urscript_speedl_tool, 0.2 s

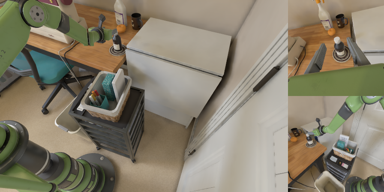R -197 483 809, 23 36 91, 97 0 -24, 62. Camera 679, 0 82 58, 100 0 0

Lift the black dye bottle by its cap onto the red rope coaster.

speedl(in_tool([0.004, 0.003, -0.029, 0.00, 0.00, 0.00]), a=5)
rq_move(102)
